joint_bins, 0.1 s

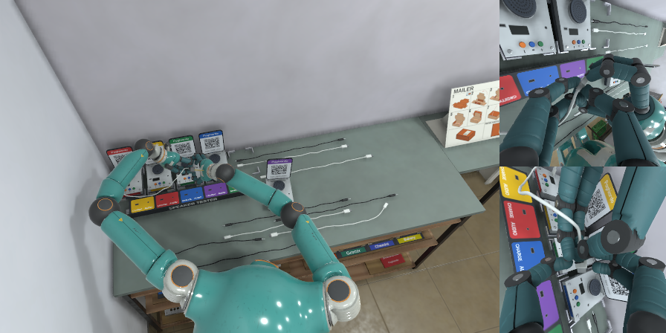R joints 102 -1 -57 50 -124 41 -126, 597 333 184, 45 70 -55, 76 2 65, 25, tips 0 -22 130, 12 20 131, -12 20 131. L joints 107 87 -95 77 -36 63 -78, 579 338 199, 22 -58 -78, 14 -77 62, 0, tips 0 5 144, 12 -11 147, -12 1 144. Torso joints 438. Base. Camera -256 -17 1388, 59 7 -80, 11 -99 -1

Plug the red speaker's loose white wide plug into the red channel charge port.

129 126 128 124 129 127 126 51 128 128 128 128 128 128 128 128 128 127 127 128 126 129 129 127 0 128 128 128 128 128 128 128 128 128 128 128 121 133
